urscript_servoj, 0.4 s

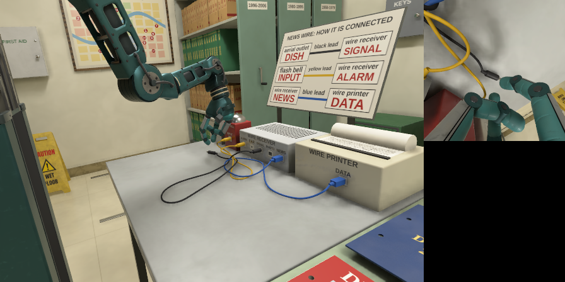R joints -21 15 87 -20 -99 -101, 435 147 52, -16 30 -94, -44 83 34, 27, tips 0 29 106, 16 9 152, -16 9 153. Torso joints 759. Base. Camera 40 -635 298, 43 86 -27, 88 -47 -8
servoj([-0.3630, 0.2618, 1.5192, -0.3531, -1.7237, -1.7622])
rq_move(208)
set_thumb([0.000, 0.029, 0.106])
set_index([0.016, 0.009, 0.152])
set_middle([-0.016, 0.009, 0.153])
set_torso([0.759])
set_base([0.000, 0.000, 0.0000])

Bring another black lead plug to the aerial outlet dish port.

servoj([-0.3630, 0.2604, 1.4677, -0.3502, -1.6717, -1.7522])
set_thumb([0.000, 0.030, 0.106])
set_index([0.015, 0.009, 0.152])
set_middle([-0.015, 0.009, 0.152])
